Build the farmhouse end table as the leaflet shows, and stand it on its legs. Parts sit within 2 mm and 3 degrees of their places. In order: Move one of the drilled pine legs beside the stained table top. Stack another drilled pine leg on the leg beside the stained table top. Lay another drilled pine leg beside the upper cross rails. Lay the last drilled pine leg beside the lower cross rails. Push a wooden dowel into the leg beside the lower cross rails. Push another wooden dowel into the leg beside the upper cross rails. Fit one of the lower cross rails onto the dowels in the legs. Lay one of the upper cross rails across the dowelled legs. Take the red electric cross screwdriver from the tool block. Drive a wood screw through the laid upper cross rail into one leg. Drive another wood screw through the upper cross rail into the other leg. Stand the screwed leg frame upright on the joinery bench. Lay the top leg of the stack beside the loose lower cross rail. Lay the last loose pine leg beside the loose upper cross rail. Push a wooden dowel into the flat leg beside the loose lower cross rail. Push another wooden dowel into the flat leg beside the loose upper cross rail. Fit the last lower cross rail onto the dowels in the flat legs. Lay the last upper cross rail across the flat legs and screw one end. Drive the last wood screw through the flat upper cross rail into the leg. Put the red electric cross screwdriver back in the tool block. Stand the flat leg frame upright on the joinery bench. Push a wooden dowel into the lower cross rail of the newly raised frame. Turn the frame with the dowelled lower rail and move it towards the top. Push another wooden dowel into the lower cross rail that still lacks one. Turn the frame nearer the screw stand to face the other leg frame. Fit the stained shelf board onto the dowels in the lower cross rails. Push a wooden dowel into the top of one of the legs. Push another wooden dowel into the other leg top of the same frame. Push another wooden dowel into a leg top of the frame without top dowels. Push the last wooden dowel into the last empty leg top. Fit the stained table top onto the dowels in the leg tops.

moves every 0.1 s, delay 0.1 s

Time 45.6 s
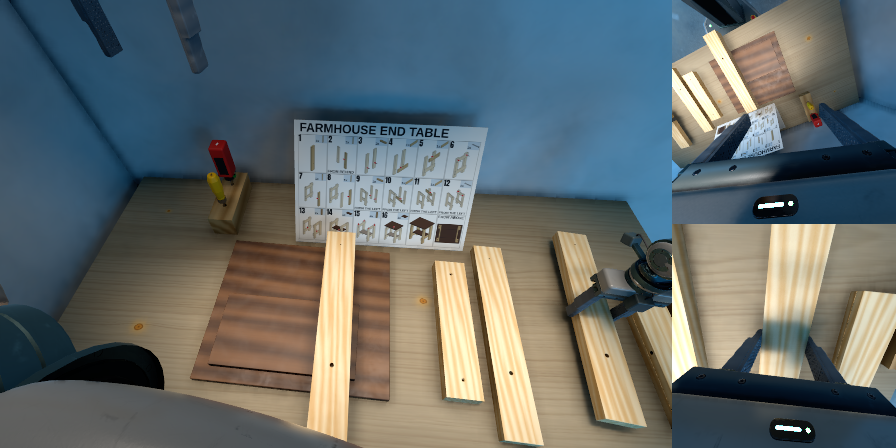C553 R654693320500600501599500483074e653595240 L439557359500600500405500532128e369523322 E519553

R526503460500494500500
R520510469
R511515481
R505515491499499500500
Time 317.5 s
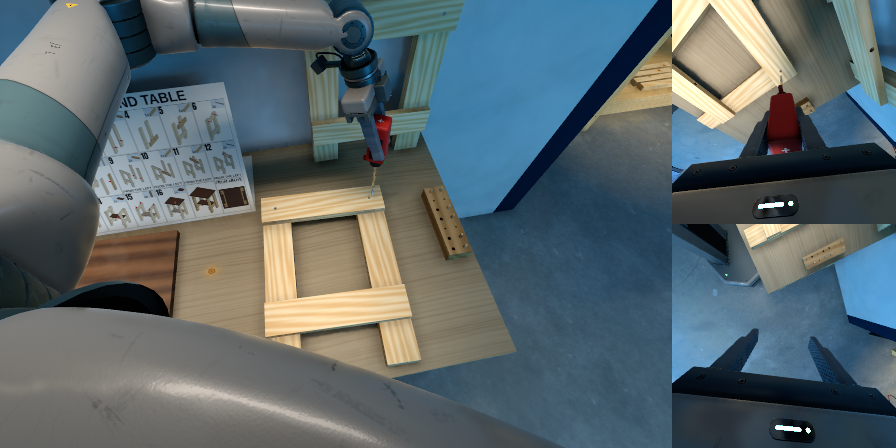C560 R628571296499600501537500593093e664532223 L525639374531595489532501595042e424561358 E519560

L495510499501500502500
L496511500
L498513500
L498515500501500500500
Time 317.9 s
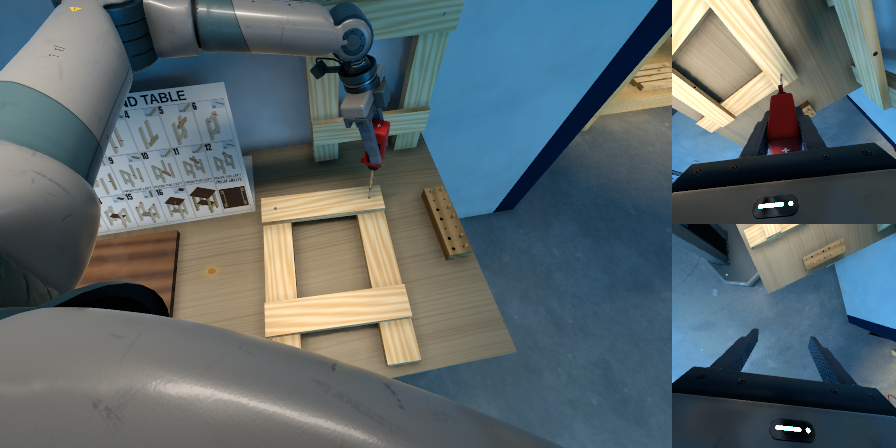C560 R628571296499600501537500593093e664532223 L524643374529595490532501595042e424563358 E519560

L499514499
L498512499
L499509499
L499506499
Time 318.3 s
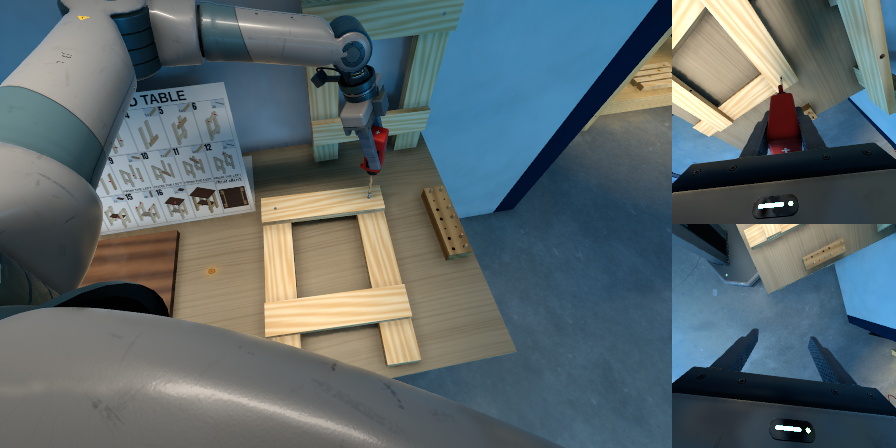C560 R628571296499600501537500593093e664532223 L524648374529595490532500595042e424565357 E519560

L499503499
L498502499
hold
hold
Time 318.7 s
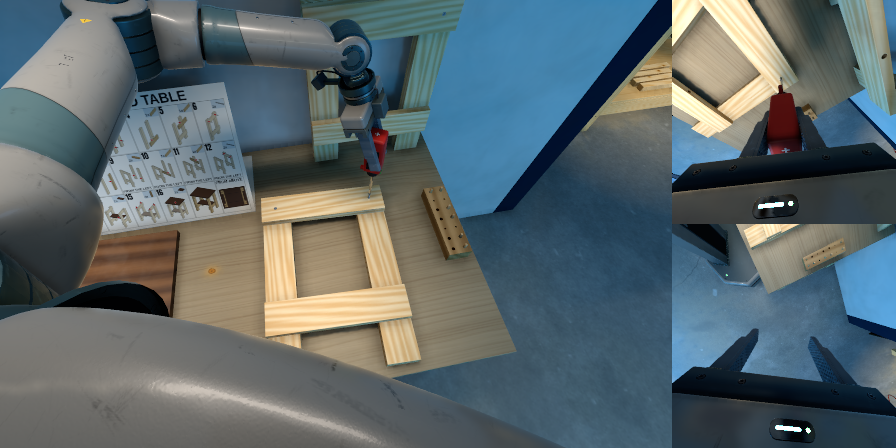C560 R628571296499600501537500593093e664532224 L525648375529595491532499595042e425566358 E519560

hold
L498502499
L498504499
L499506499
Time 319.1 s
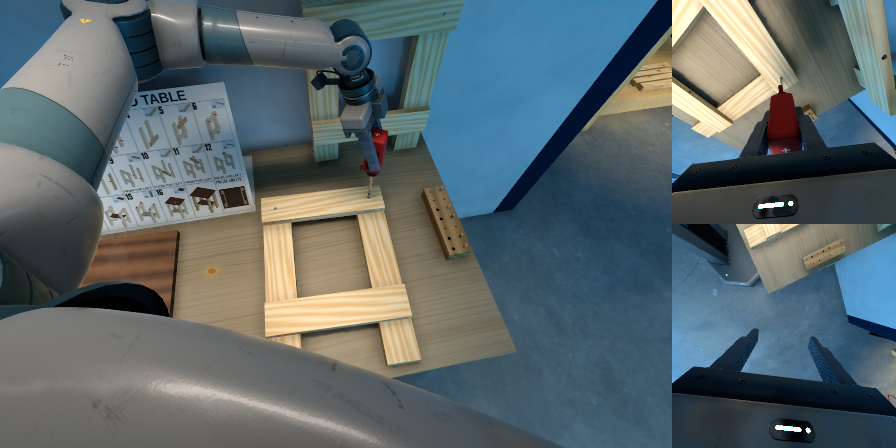C560 R628571296499600501537500593093e664532224 L524648375529595491532500595042e425566358 E519560

L499507499
hold
L498507499
L498508499
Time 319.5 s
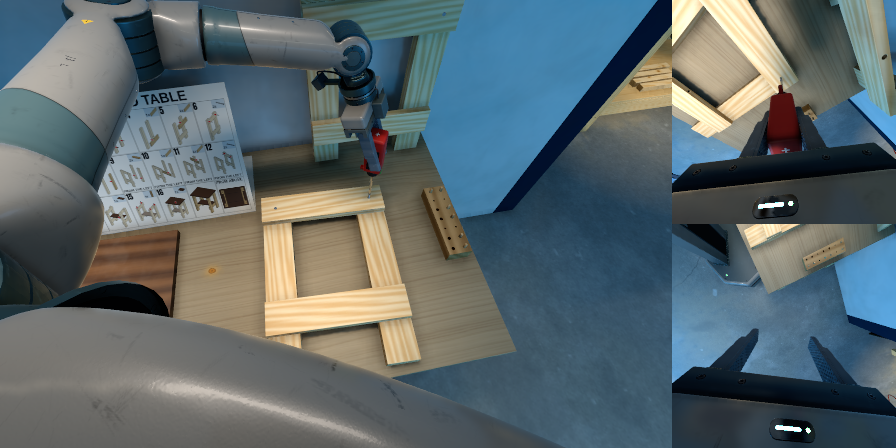C560 R628571296499600501537500593093e664532224 L525649375529595491532500595042e425566358 E519560

hold
hold
hold
L498508499
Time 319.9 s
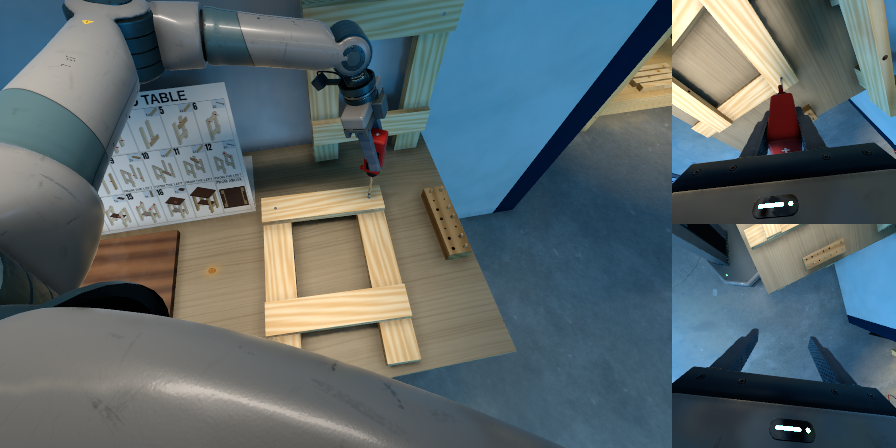C560 R628571296499600501537500593093e664532224 L525649375529595490532500595042e425566358 E519560

hold
hold
hold
L499507499
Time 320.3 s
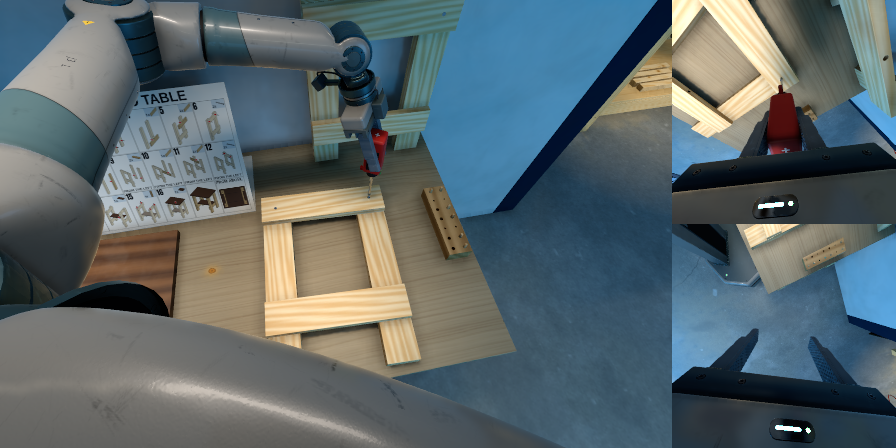C560 R628571296499600501537500593093e664532224 L525649375529595490532500595042e425567358 E519560

L499507499
L499508499
hold
hold
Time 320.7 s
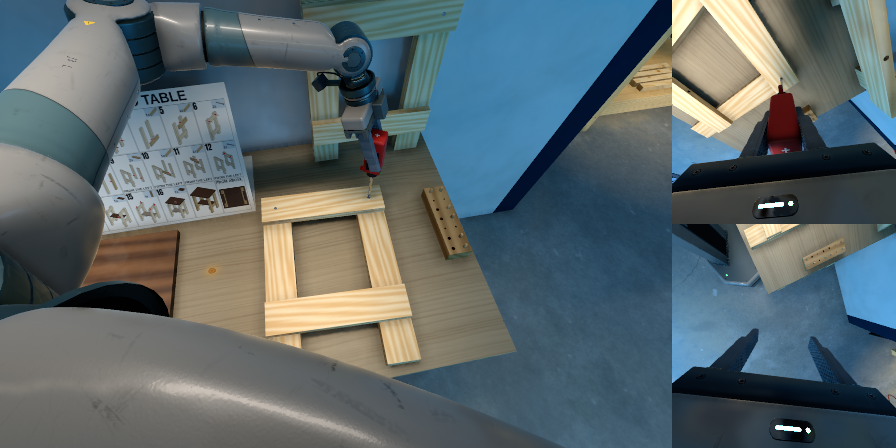C560 R628571296499600501537500593093e664532224 L525649375529595490532500595042e425567358 E519560

hold
L498508499
hold
hold
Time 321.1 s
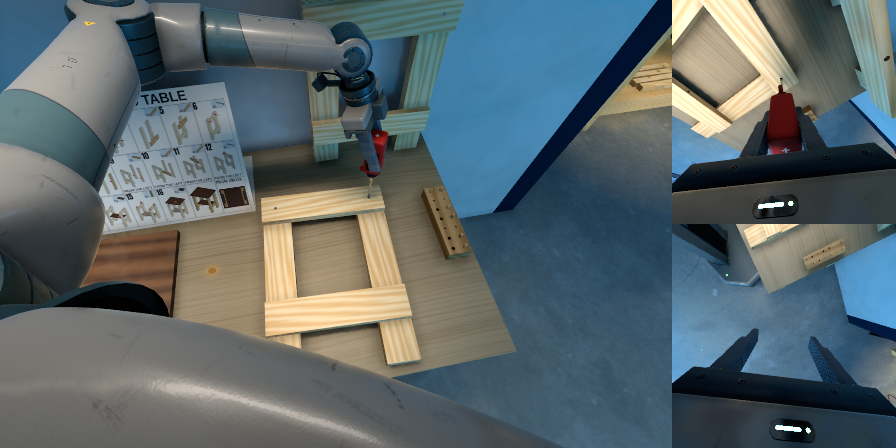C560 R628571296499600501537500593093e664532224 L525650375529595490531500595042e425567358 E519560

hold
L499508499
hold
hold
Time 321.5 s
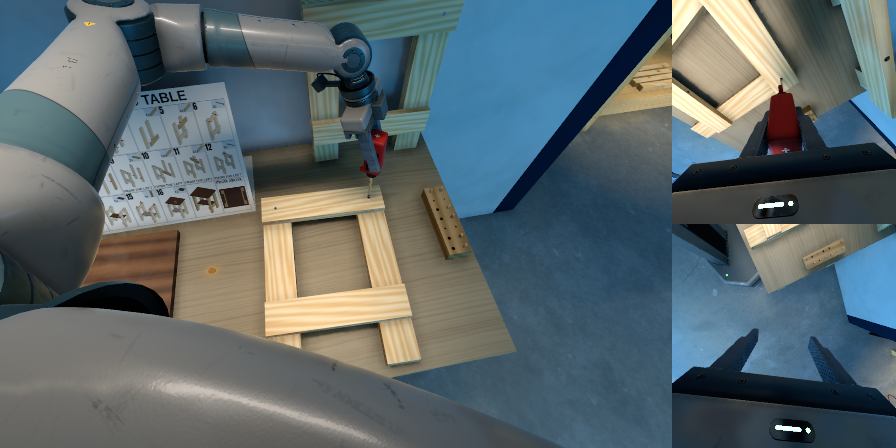C560 R628571296499600501537500593093e664532224 L525650375529595490531500595042e425567358 E519560

L498508499
hold
L498508499
hold
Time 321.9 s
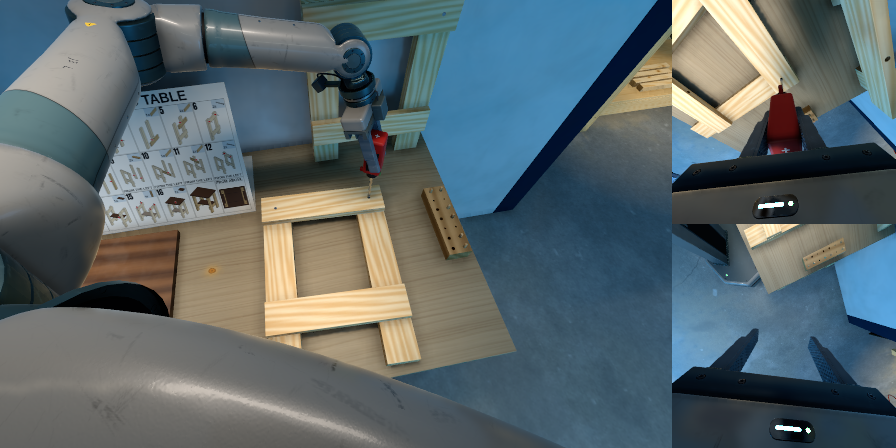C560 R628571296499600501537500593093e664532224 L525650375529595490531500595042e425567358 E519560

hold
L499508499
hold
L499509499
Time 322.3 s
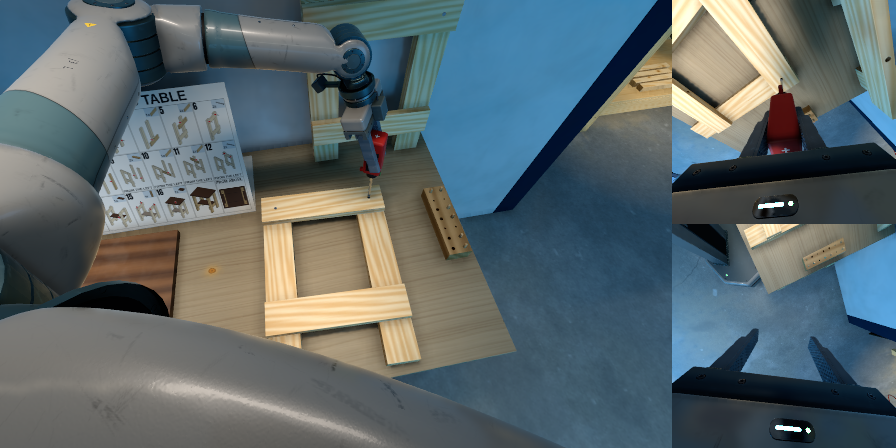C560 R628571296499600501537500593093e664532224 L525650375529595490531500595042e425567358 E519560

hold
hold
hold
L498509499
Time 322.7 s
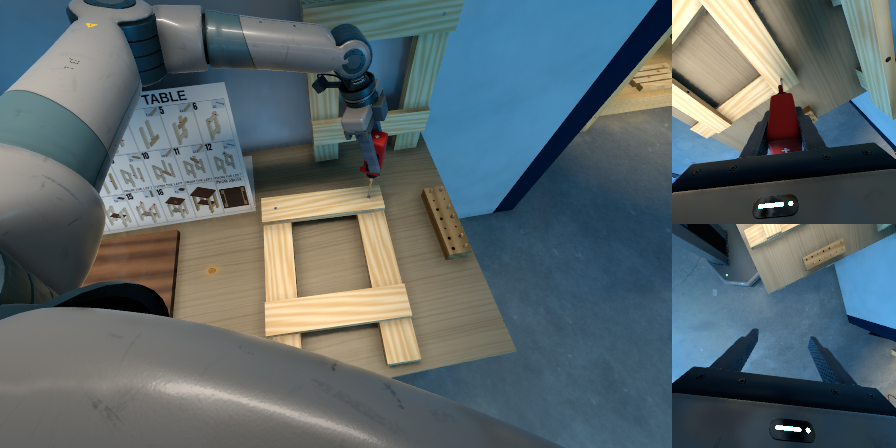C560 R628571296499600501537500593093e664532224 L525651375529595490531500595042e426567358 E519560

hold
hold
L498509498
hold
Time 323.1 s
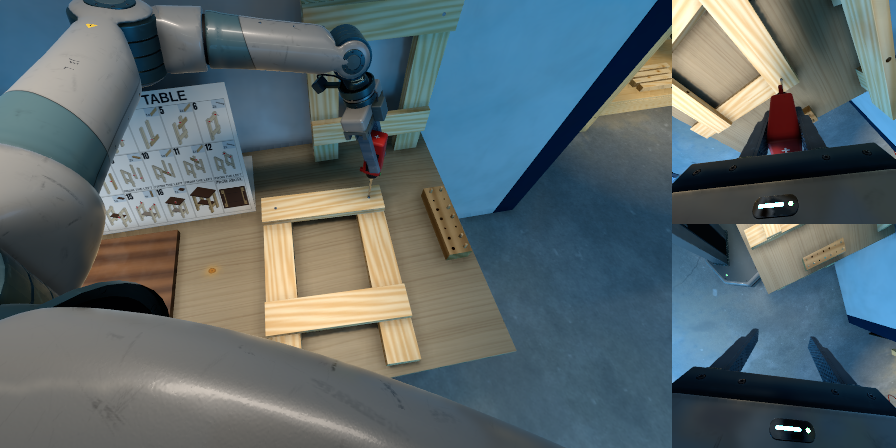C560 R628571296499600501537500593093e664532224 L525651375529595490531500595042e425568358 E519560

Le502502500
L499509499
L499510499
hold
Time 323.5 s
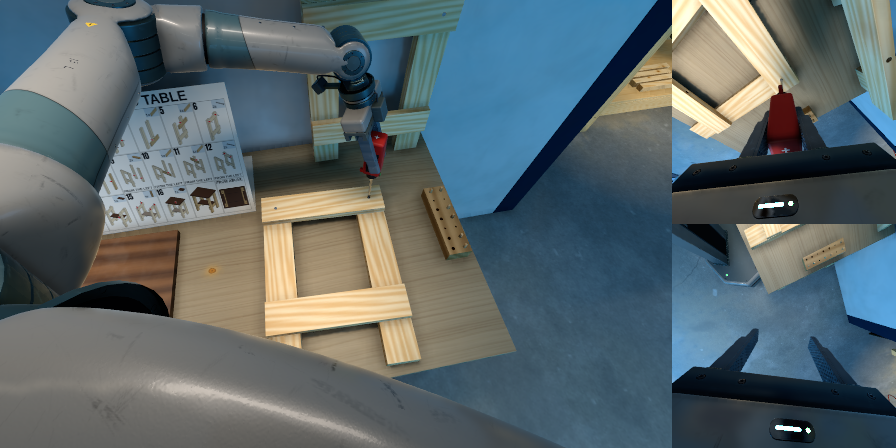C560 R628571296499600501537500593093e664532224 L525651375529595490531500595042e426567358 E519560

hold
hold
L498510499
hold
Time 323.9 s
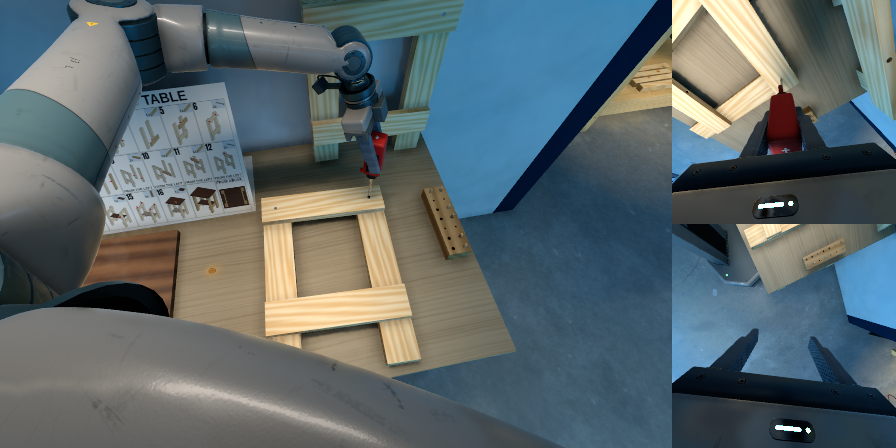C560 R628571296499600501537500593093e664532224 L525651375529595490531500595042e426567358 E519560

hold
L498510499
hold
L498510498
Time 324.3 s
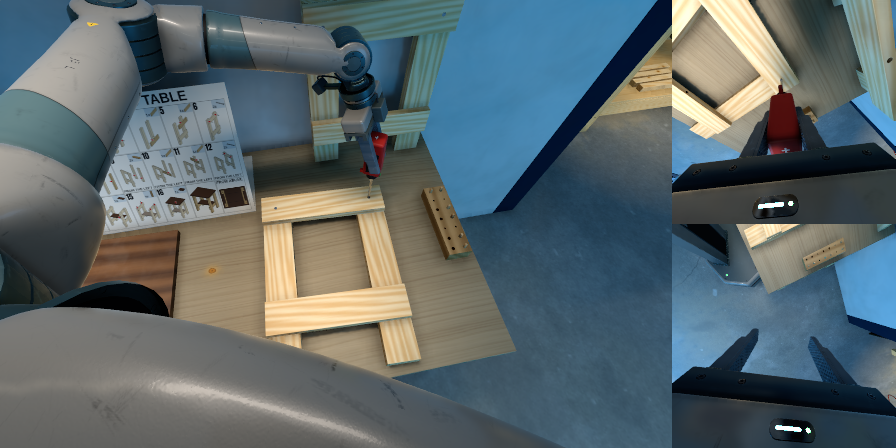C560 R629571296499600501537500593093e664532224 L525651376529595490531500595042e426567358 E519560

hold
L498511498
hold
hold
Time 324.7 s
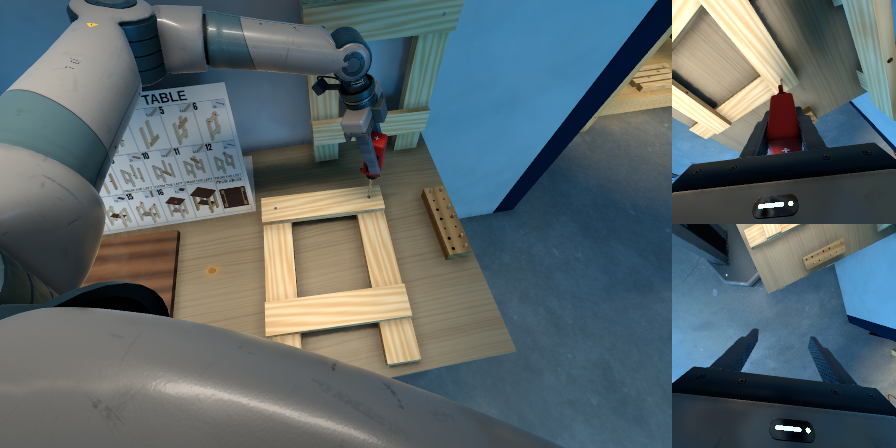C560 R628571296499600501537500593093e664532224 L525652375529595490531500595042e426567358 E519560

L498511499
hold
hold
L499511499
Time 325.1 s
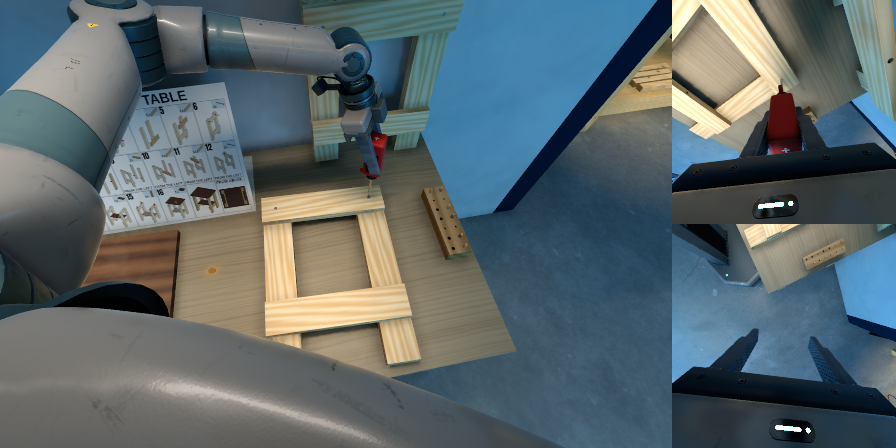C560 R628571296499600501537500593093e664532225 L525652376529595490531500595042e426567358 E519560

hold
L499511498
L498511498
hold
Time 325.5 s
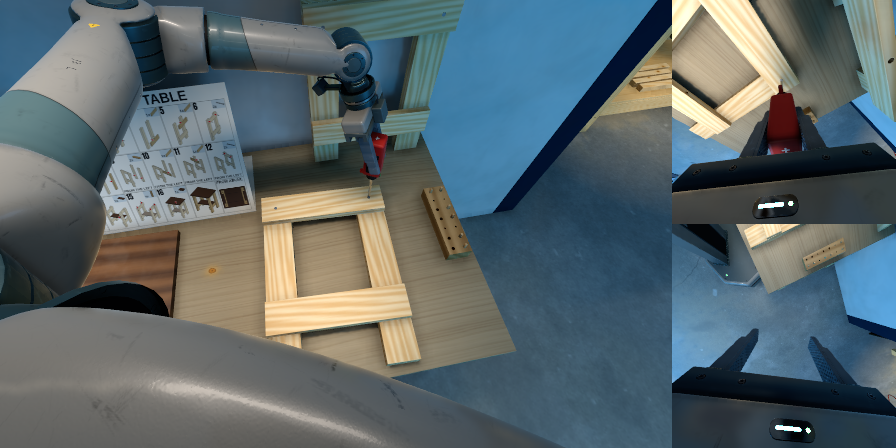C560 R629571296499600501537500593093e664532225 L525652376529595490531500595042e426568358 E519560

L498512499
hold
hold
hold
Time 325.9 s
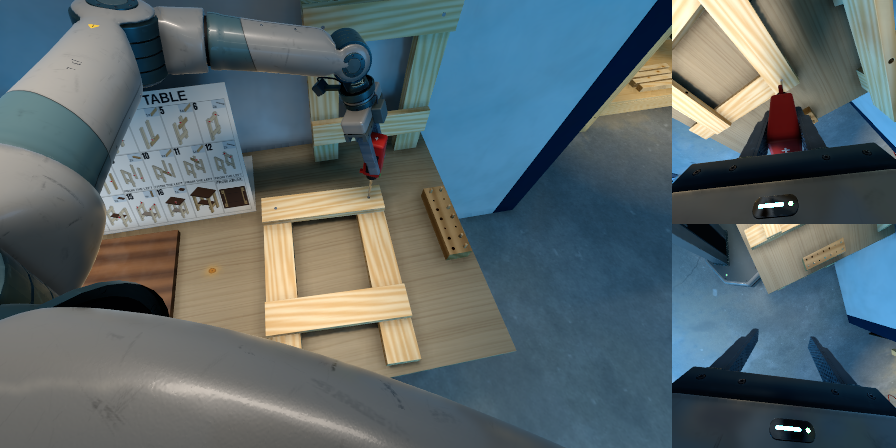C560 R629571297499600501537500593093e664532225 L525652376529595490531501595042e426568358 E519560

L498512498
hold
L498512498
hold
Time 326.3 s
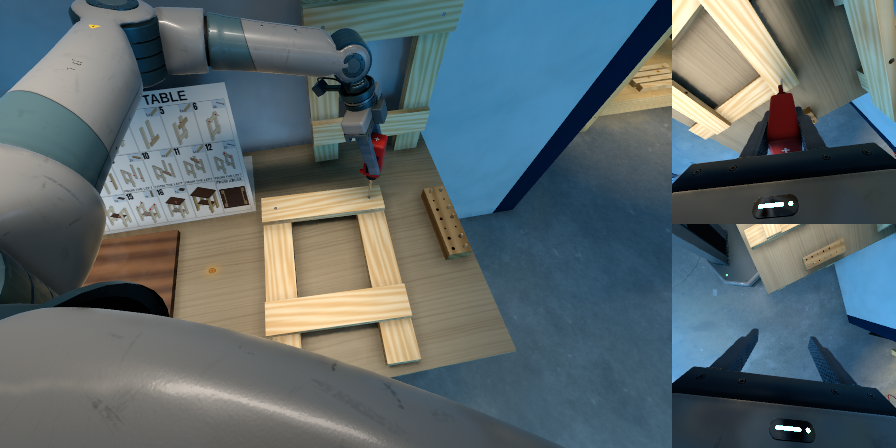C560 R629571297499600501537500593093e664532225 L525652376529595490531500595042e426568358 E519560

hold
L498512499
hold
L498513499
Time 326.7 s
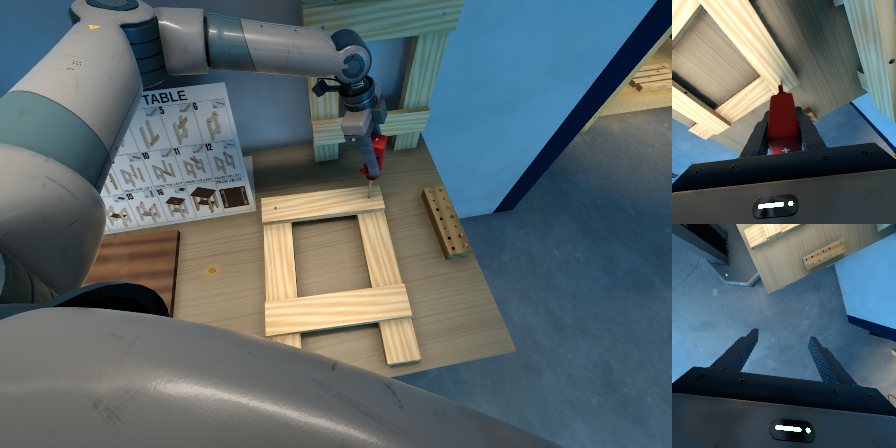C560 R629571297499600501537500593093e664532225 L525653376529595490531500595042e426568358 E519560

hold
hold
hold
hold
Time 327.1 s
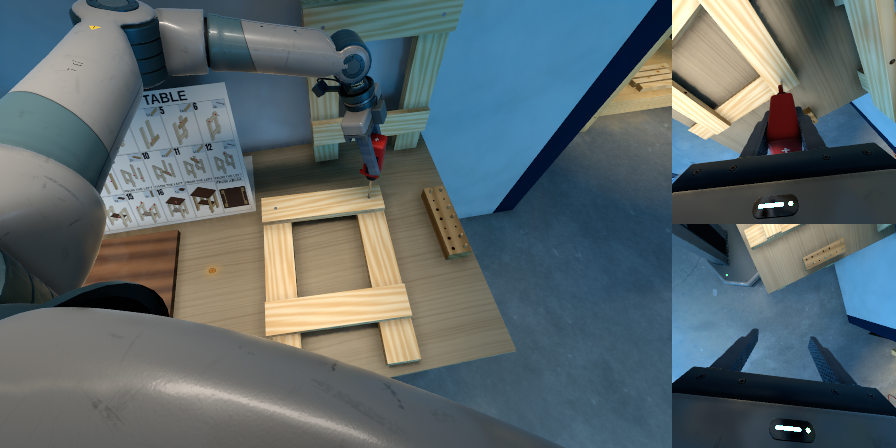C560 R629571297499600501537500593093e664532225 L525653376529595490531501595042e426568358 E519560

L499513498
hold
hold
L498513498
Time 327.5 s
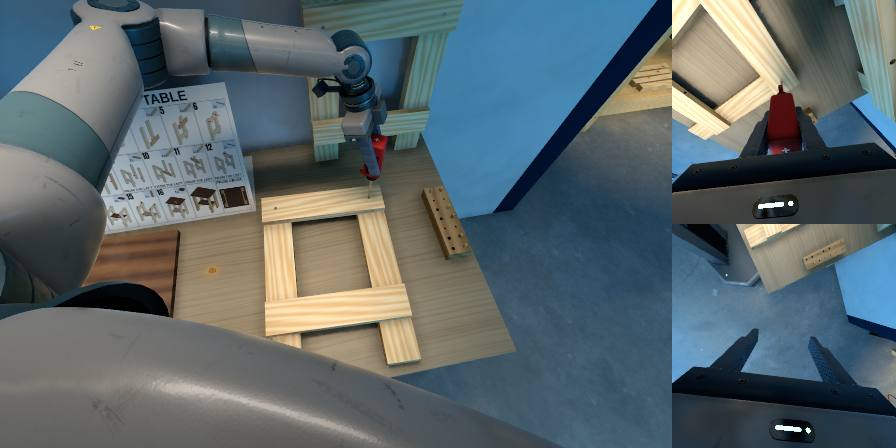C560 R629571297499600501537500593093e664532225 L525653376529595490530500595042e426568358 E519560

hold
hold
L498513499
hold
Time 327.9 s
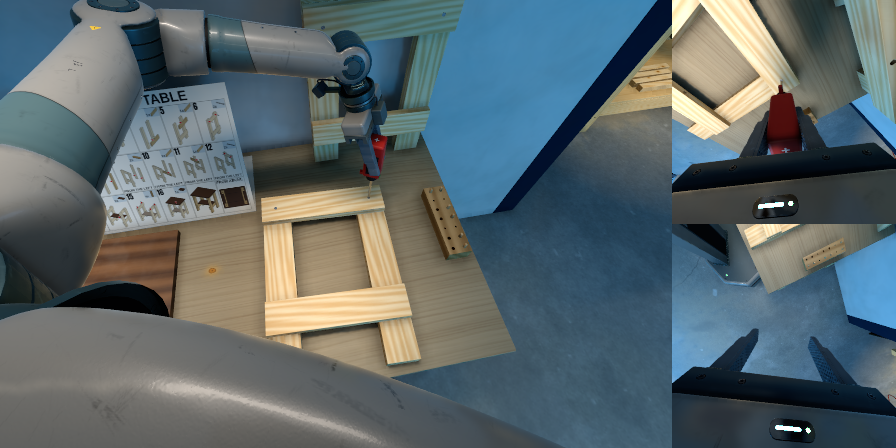C560 R629571297499600501537500593093e664532225 L525653376529595491530500595042e426568358 E519560

hold
hold
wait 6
L498507498
L498499498
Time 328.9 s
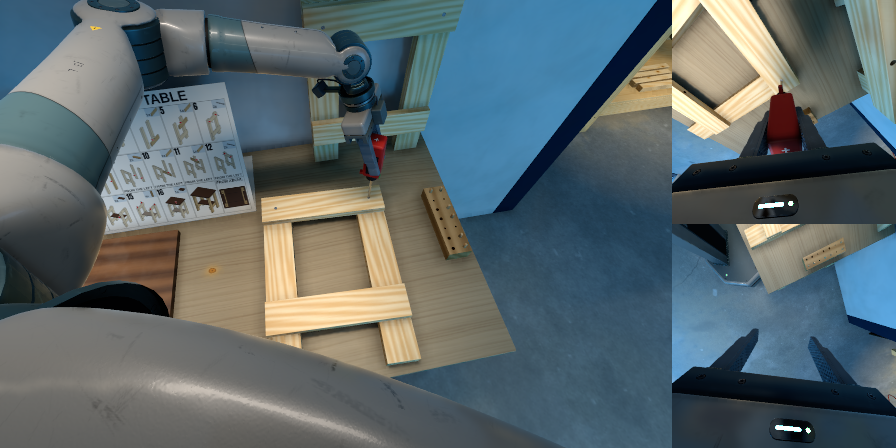C560 R629571297499600501537500593093e664532225 L525653376529595490530501595042e426568358 E519560

L498485498
L499471499
L499463499
L499465498e500479503
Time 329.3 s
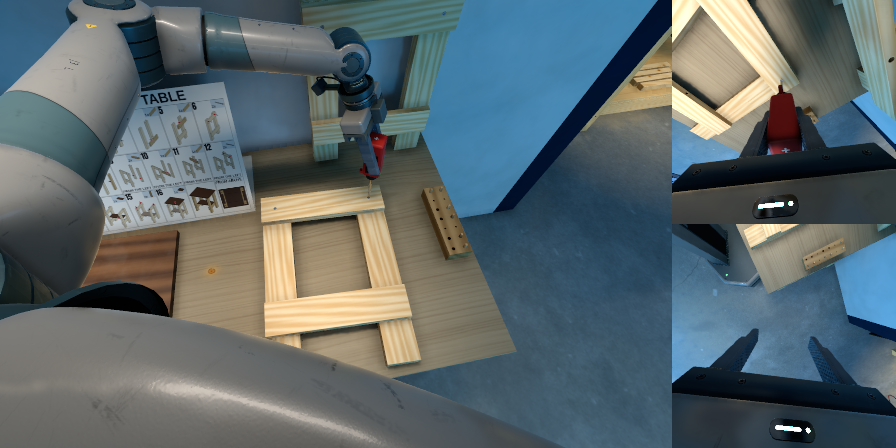C560 R628571296499600500537500593093e664532223 L524649374529595490532500595042e424565357 E519560

L499477498e501487502
L499488498
hold
hold
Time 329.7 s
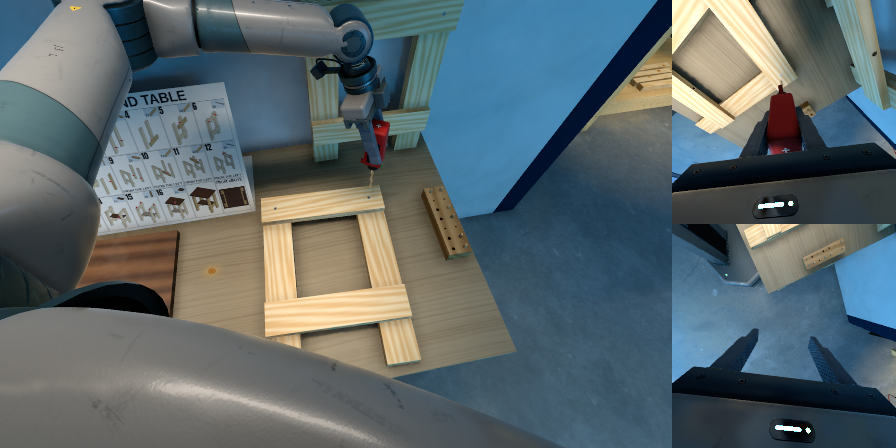C560 R628570296499600501537500593093e664532224 L524642375529595491532500595042e424562358 E519560

hold
L498498499
hold
R498495499e500496502 L498494499e502496500
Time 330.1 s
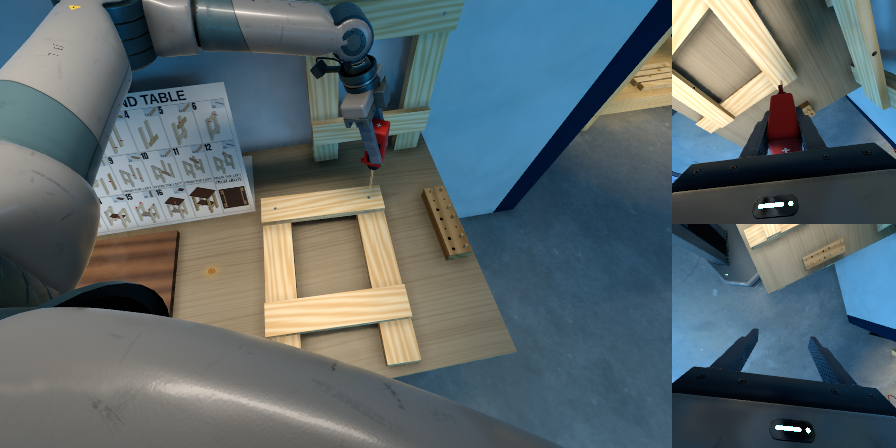C560 R628570296499600501537500593093e664532223 L524642374529595490532500595042e424562358 E519560

R498488499e500488503 L499487499e502489500
R498478499e500479503 L499477500e503479500
R499469499e500471503 L499469499e502471500
R499462498e499467503 L499462499e502467501
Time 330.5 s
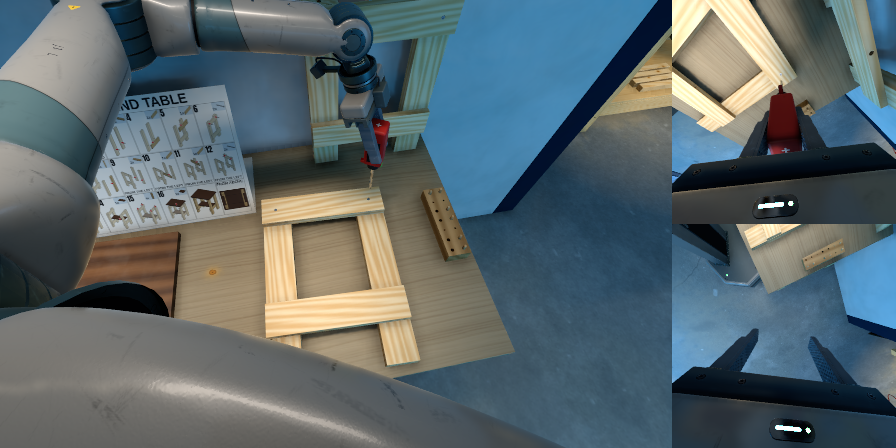C560 R628571296499600501537500593093e664531223 L524642374529595490532500595042e424560358 E519560

R499463499e499469504 L499463499e502469501
R498469499e499472504 L498468499e502473501
R498474499e500475503 L498473499e502476500
R498473499e500473503 L499472500e502474500
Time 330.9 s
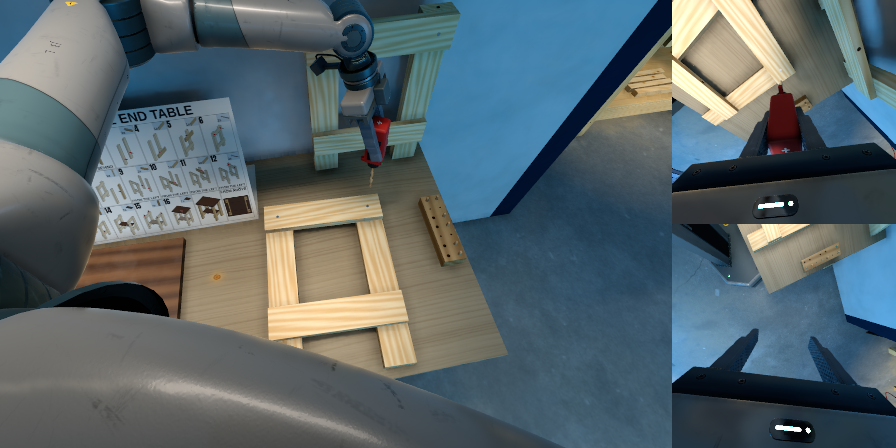C560 R628568296499600501536500593093e664530224 L524640374529595490532500595042e424559358 E519560

R498470499e500471503 L499469500e502472500
R498471499e500471502 L499470499e503472500
R498477498e500474501 L499477499e503476500
hold
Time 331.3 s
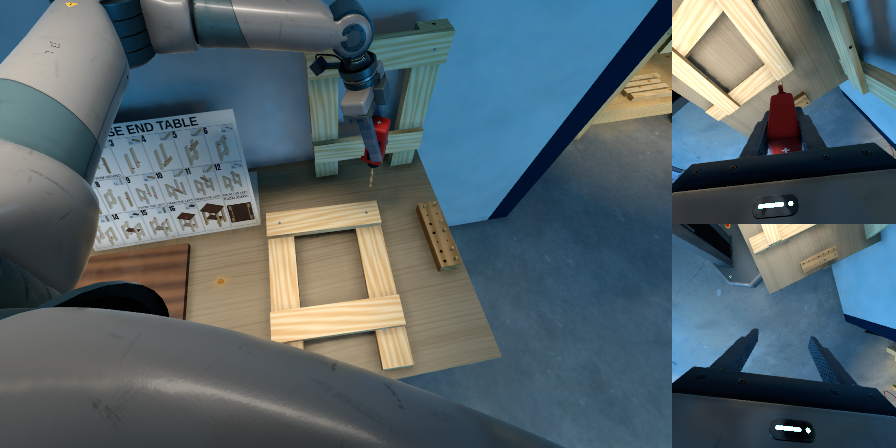C560 R628569296499600501537500593093e664530223 L524640374529595490532500595042e424560358 E519560

R499494499
L498497499
hold
hold
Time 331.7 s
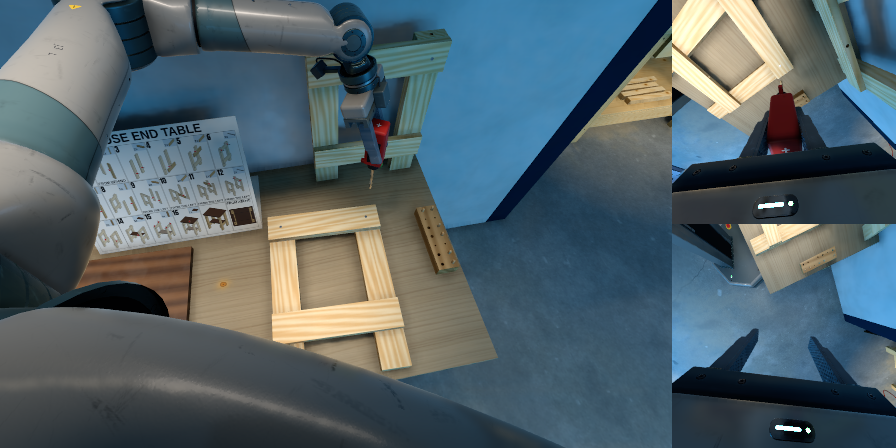C560 R628571296499600501537500593093e664532223 L524642375529595490532500595042e424561358 E519560

hold
hold
B499504500
B496513500
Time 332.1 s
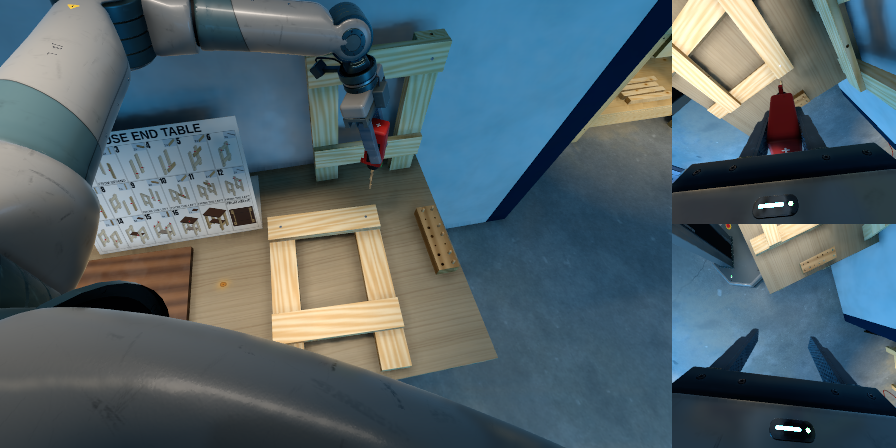C560 R628570296499600501537500593093e663532223 L524642374529595490532500595042e423561358 E519560

B492525500
B489536500
B486547500
B483555500
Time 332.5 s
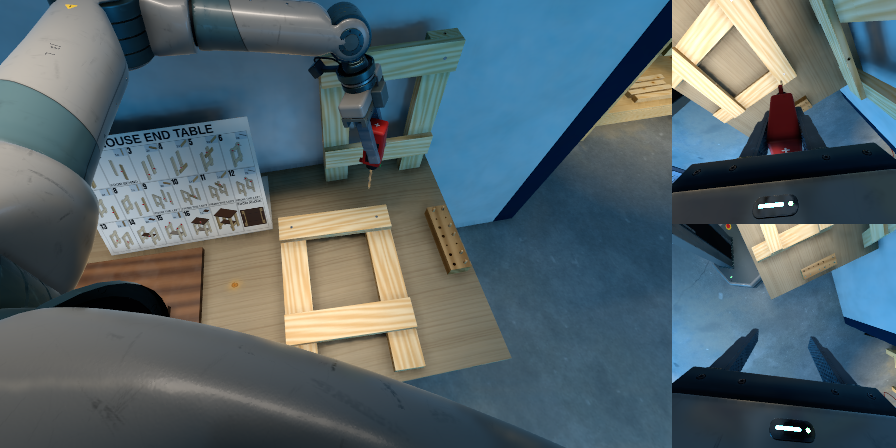C560 R627570296499600501536500593093e662531224 L523642375529595490532500595042e421561358 E519560

B481561500
B480563500
B480564499
B481562499
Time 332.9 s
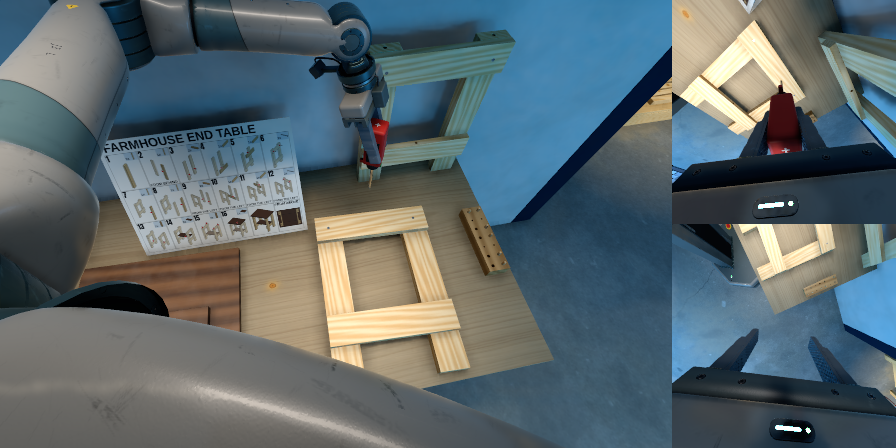C560 R628570296499600501536500593093e664532223 L524642374529595490532500595042e424561358 E519560

B482558500
B484552500
B486544500
B489535500
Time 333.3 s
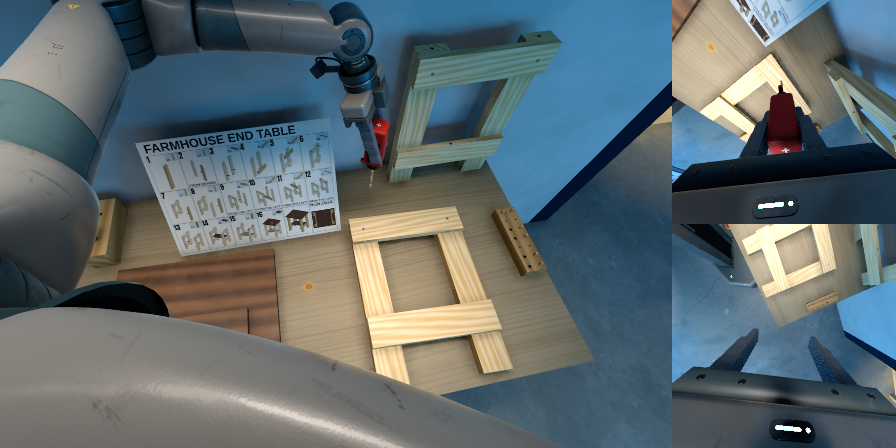C560 R629570296500600501537500593093e665532223 L525642374529595490532500595042e425561358 E519560

B493523500
B497511500
hold
hold
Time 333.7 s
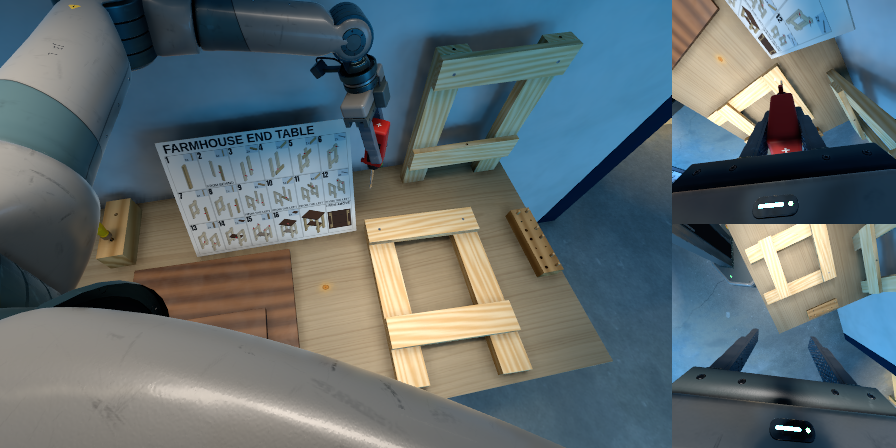C560 R629570296500600501536500593093e665532223 L525642375529595490532500595042e426561358 E519560

hold
hold
hold
hold
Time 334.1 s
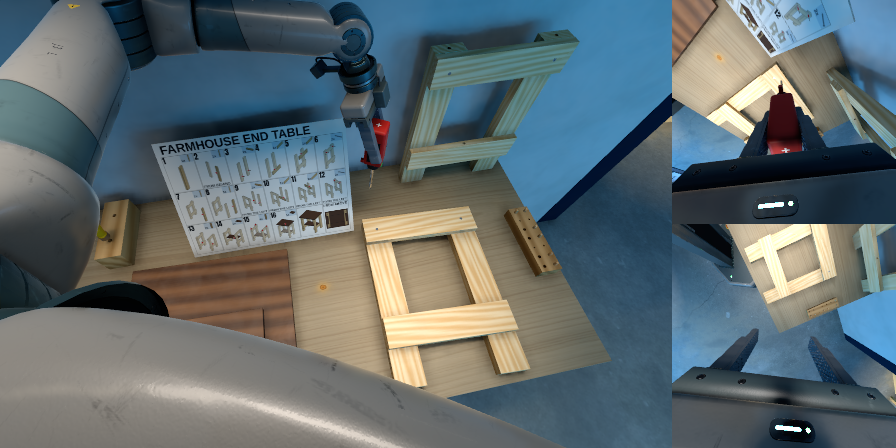C560 R628570296499600501537500593093e663532223 L524642374529595490532500595042e423561358 E519560

hold
hold
hold
hold
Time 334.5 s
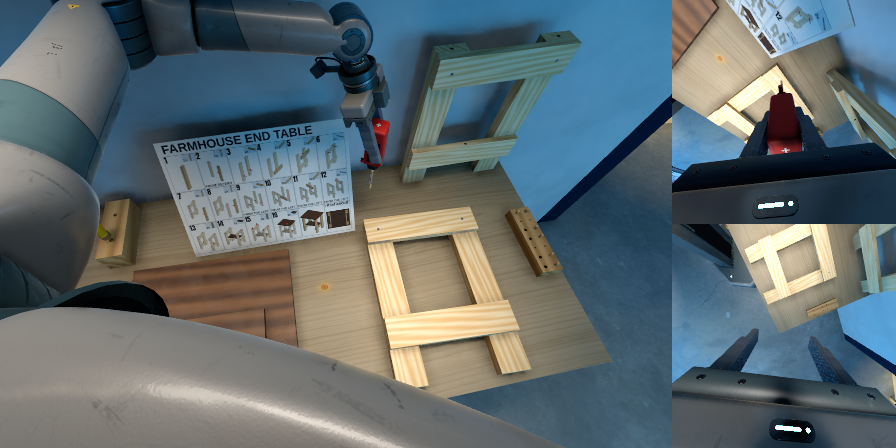C560 R628570296499600501537500593093e664532223 L524642374529595490532500595042e424561358 E519560

hold
L498498499
hold
L498498499
